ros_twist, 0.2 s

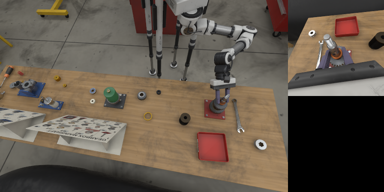R 760 -37 940, 74 -17 -65, -22 -97 0, 36. Base. Camera 943 -468 1715, -43 5 -90, 32 94 -10

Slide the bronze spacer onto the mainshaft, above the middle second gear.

twist: {linear: {x: -0.004, y: -0.002, z: -0.011}, angular: {x: 0.00, y: 0.00, z: 0.00}}
gripper: {position: 0.000}
cmd_vel: {linear: {x: 0.000, y: 0.000}, angular: {z: 0.00}}
